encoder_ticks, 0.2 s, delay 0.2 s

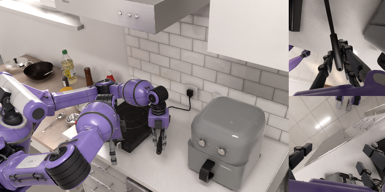R joints 136 66 -91 119 -64 82 -102, 450 -55 249, 0 0 -100, 0 100 0, 128. L joints 96 45 -49 77 84 -103 -50, 654 64 159, -3 -11 -99, 98 -19 -1, 23. Torso joints 467. Camera 533 -961 1133, 5 82 -57, 99 -11 -7
3597,2804,1015,3403,1317,2980,885,128,3146,2561,1491,2927,3001,877,1479,23,467

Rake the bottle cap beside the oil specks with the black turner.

3598,2804,1015,3402,1318,2981,885,128,3182,2593,1537,2811,3048,901,1522,0,466
